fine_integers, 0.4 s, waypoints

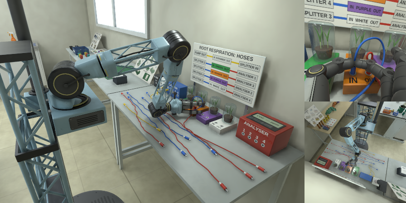R 826 62 72, 99 -11 -3, -11 -99 7, 0, tips 0 -14 159, 30 96 176, 0 8 161, -30 97 176. Base. Camera -23 -839 659, 46 78 -43, 86 -51 0
82559,6168,7160,21668,-501,20964,0,0,-1364,15920,3034,9622,17602,0,791,16097,-3034,9674,17567,0,0,0

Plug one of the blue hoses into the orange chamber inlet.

82559,6168,6960,21702,-492,20924,2132,0,-2349,15773,3034,12485,15658,0,2270,16042,-3034,12374,15767,23,0,-7
